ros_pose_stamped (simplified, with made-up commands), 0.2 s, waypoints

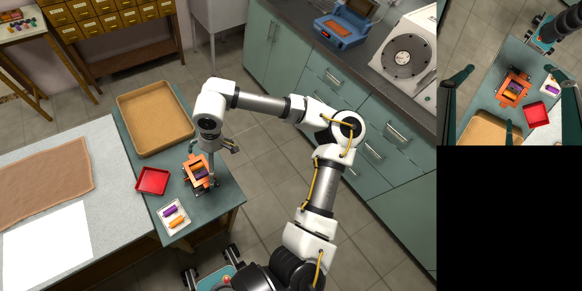R 470 -164 180, 0 0 -100, -7 100 0, 175, tips 0 -96 200, 83 48 200, -83 48 200. Camera 156 -37 892, 45 -22 -87, -44 -90 0
pose: {position: {x: 0.4703, y: -0.1640, z: 0.1805}, orientation: {x: 0.036, y: -0.999, z: -0.001, w: 0.001}}
gripper: {position: 0.1749}
thumb: {thumb_x: 0.0000, thumb_y: -0.0962, thumb_z: 0.1996}
index: {index_x: 0.0832, index_y: 0.0479, index_z: 0.1996}
middle: {middle_x: -0.0832, middle_y: 0.0480, middle_z: 0.1996}

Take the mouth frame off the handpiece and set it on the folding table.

pose: {position: {x: 0.4678, y: -0.1612, z: 0.1743}, orientation: {x: 0.196, y: -0.981, z: -0.001, w: 0.001}}
gripper: {position: 0.1636}
thumb: {thumb_x: 0.0000, thumb_y: -0.0882, thumb_z: 0.2016}
index: {index_x: 0.0732, index_y: 0.0419, index_z: 0.2026}
middle: {middle_x: -0.0732, middle_y: 0.0419, middle_z: 0.2026}
